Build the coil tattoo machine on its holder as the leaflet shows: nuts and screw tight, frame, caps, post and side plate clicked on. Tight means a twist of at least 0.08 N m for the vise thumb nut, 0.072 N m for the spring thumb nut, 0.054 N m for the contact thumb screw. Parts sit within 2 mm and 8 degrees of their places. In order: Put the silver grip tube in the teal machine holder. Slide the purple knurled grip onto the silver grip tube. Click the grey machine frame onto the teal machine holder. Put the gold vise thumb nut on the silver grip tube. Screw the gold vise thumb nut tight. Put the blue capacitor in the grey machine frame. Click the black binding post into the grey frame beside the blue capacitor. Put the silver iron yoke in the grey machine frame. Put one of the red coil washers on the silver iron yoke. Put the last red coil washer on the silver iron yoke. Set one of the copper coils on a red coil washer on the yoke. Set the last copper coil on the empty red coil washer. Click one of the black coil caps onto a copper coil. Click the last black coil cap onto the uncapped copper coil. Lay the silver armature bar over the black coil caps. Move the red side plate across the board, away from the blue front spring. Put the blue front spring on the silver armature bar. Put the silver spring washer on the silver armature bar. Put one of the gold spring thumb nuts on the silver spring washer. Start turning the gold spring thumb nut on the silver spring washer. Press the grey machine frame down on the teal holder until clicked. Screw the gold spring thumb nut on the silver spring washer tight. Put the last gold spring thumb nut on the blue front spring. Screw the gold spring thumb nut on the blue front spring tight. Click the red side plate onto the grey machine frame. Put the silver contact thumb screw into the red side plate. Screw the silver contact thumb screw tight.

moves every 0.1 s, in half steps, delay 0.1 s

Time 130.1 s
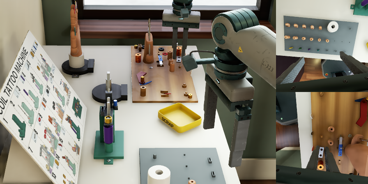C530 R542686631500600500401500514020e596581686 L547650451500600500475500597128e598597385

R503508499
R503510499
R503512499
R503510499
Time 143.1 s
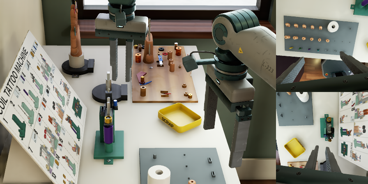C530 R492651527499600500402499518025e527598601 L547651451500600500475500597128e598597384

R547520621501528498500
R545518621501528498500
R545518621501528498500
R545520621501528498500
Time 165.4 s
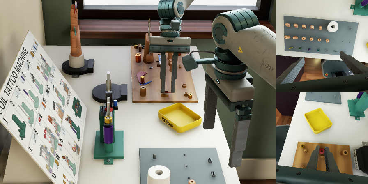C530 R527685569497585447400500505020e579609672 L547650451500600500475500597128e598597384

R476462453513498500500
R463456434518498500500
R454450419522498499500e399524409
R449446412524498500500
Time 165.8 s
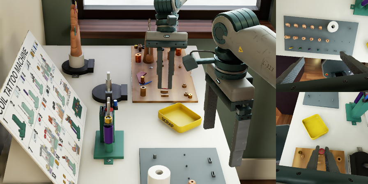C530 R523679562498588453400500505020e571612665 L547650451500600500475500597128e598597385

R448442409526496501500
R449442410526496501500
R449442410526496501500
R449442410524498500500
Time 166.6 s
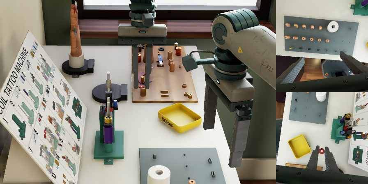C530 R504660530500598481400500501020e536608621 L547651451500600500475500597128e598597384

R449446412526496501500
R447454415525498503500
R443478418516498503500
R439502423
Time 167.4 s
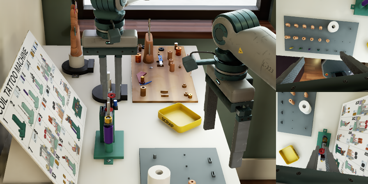C530 R485652502501600501400501498020e526595576 L547651451500600500475500597128e598597384

hold
hold
hold
hold
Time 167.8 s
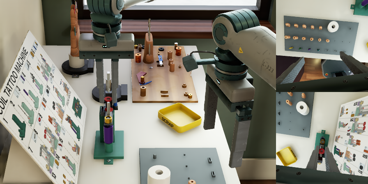C530 R484653501500600500400500498020e526595574 L547651451500600500475500597128e598597384

hold
R502498505
hold
hold
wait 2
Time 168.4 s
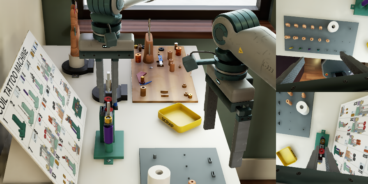C530 R484653501500600500400500498020e526595575 L547651451500600500475500597128e598597384

R501502503
R501506503
R503510504
R503510504
R503508504
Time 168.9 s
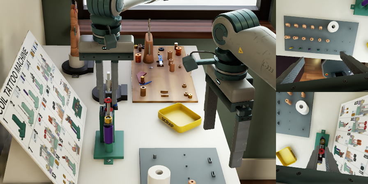C530 R484655501500600500400500498020e526596575 L547651451500600500475500597128e598597384

R501506503
R501506503
R502506501
R504508502
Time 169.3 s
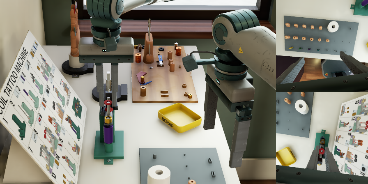C530 R483656502500600500400500498020e527597575 L547651451500600500475500597128e598597384

R504510502
R503510504
R501510503
R501510503
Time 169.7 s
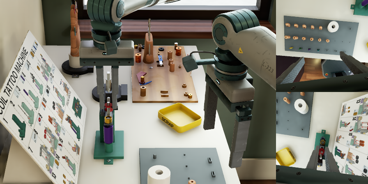C530 R484658502500600500400500498020e527598575 L547651451500600500475500597128e598597384

R502512501
R502512501
R502512501
R503510504
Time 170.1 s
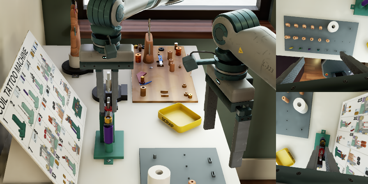C530 R483661501500600500400500498020e527599575 L547651451500600500475500597128e598597384

R503510504
R503510504
R502512501
R502510501
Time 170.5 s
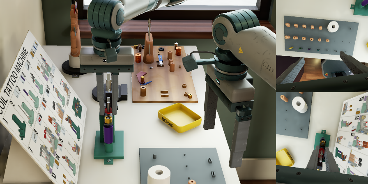C530 R484663502500600500400500498020e527601575 L547651451500600500475500597128e598597384

R502510501
R503508504
R503506504
R501504503
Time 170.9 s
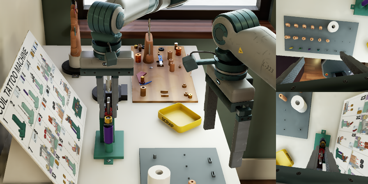C530 R484665502500600500400500498020e528602575 L547651451500600500475500597128e598597384

hold
hold
hold
R502502501499500502510
R502502501499500502508
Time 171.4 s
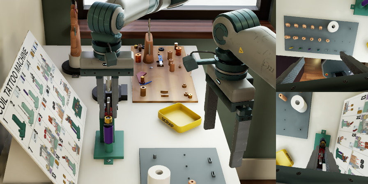C530 R484665502500600500400500498020e528602575 L547651451500600500475500597128e598597384

hold
hold
R503484504e497488496
R503464504e494476495
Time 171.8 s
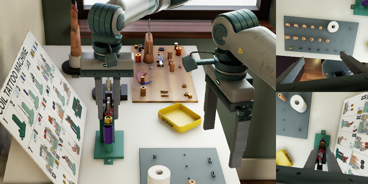C530 R483666501500600500400500498028e528602575 L547651451500600500475500597128e598597384

R501444503e493468497
R503432504e490462493
R505428509
R510430520
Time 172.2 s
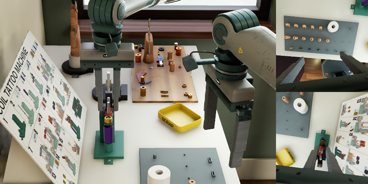C530 R483658502499600500400499498028e527597576 L547651451500600500475500597128e598597384

R517446539
R525468560
R532490582
R542508599
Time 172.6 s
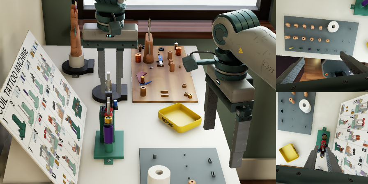C530 R486648507499600500400499498028e525594582 L547651451500600500475500597128e598597384

R547518611
R549524616
R550524619
R550524619
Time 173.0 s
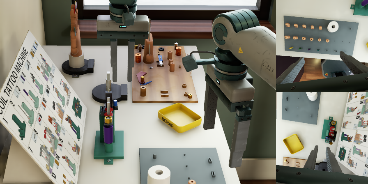C530 R493650525499600499400499498028e528598603 L547651451500600500475500597128e598597384

R550524619
R549524616
R549524616e548504609
R549524616e554500607
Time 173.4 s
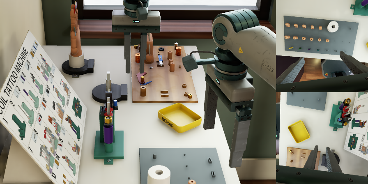C530 R502655546499600499400499498028e535602624 L547651451500600500475500597128e598597384

R550522619e559494605
R551524617
R549522616501500498507
R549524616
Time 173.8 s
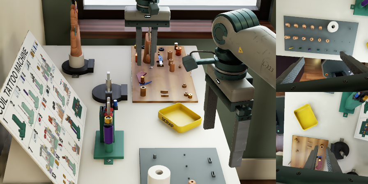C530 R510659567499600500400499498028e546601644 L547650451500600500475500597128e598597384

R549522616
R549522616
R550522614
R549522616
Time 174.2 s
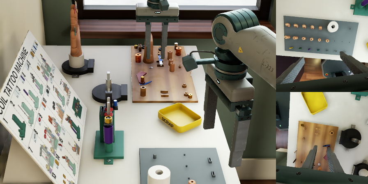C530 R518664588500600500400500498035e561598662 L547651451500600500475500597128e598597384

R549522616
R549522616
R550522614
R548522613
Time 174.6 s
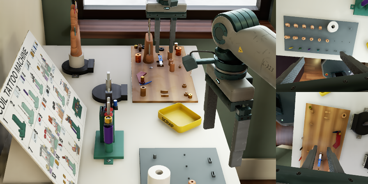C530 R527668609500600500400500498035e578591677 L547650451500600500475500597128e598597384

R550522614
R550522614
R548520613
R547520608
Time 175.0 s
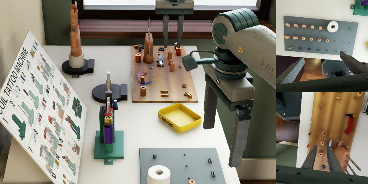C530 R535673629500600500400500498035e595580685 L547650451500600500475500597128e598597384

R538524589
R527532559
R514530531
R507518512
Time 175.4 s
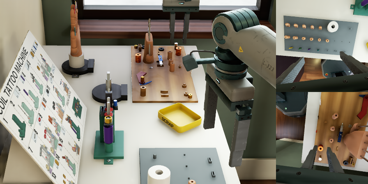C530 R542678646500600500400500498035e605571689 L547650451500600500475500597128e598597384

hold
R503498499
hold
hold
hold
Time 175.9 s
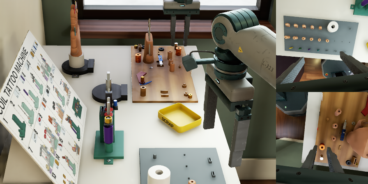C530 R543680648500600500400500498035e605571689 L547650451500600500475500597128e598597385

hold
R500496496
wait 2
R504498497
hold
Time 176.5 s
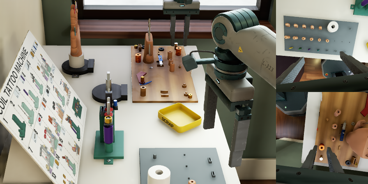C530 R542680647500600500400500498035e605571689 L547650451500600500475500597128e598597385

hold
R503506499
R503514499
R503520499
R503522499
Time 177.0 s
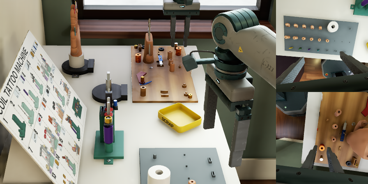C530 R543681647500600500400500498035e604571688 L547650451500600500475500597128e598597385

R503522499
R504522497
R503520499
R503518499
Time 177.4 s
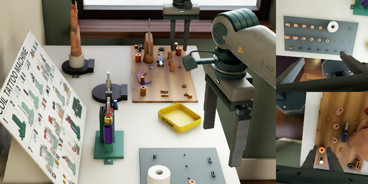C530 R543686647500600500400500498035e603573688 L547650451500600500475500597128e598597385

R503512499
hold
hold
hold
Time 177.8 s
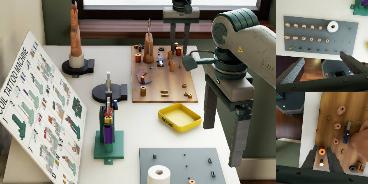C530 R543689647500600500400500498035e602575688 L547650451500600500475500597128e598597385

R501498498500500500465
hold
hold
hold
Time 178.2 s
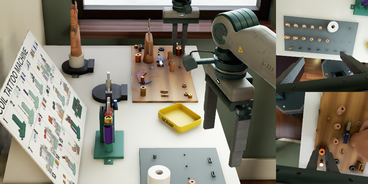C530 R543689647500600500400500498020e602575688 L547650451500600500475500597128e598597384

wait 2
R502480496
R501462494
R498450486
R495450478
R492458465
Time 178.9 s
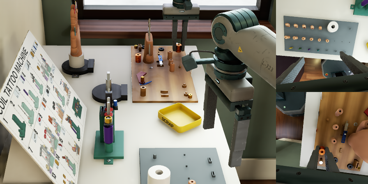C530 R542684646500600500400500498020e603573688 L547650451500600500475500597128e598597385

R486466454
R480474433
R473476412
R466474393
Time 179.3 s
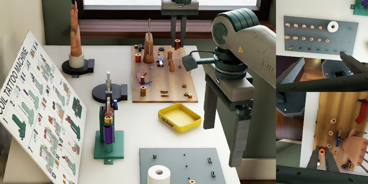C530 R540678638500600500400500498020e600575687 L547650451500600500475500597128e598597385

R462472383e414564462
R460472378
R460472378
R463472377
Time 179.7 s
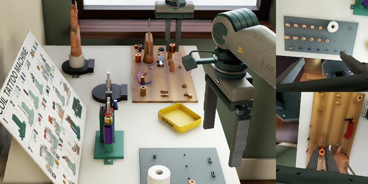C530 R533673619500600500400500498020e587586682 L547650451500600500475500597128e598597385

R463472377
R461472376
R461472376
R461472376
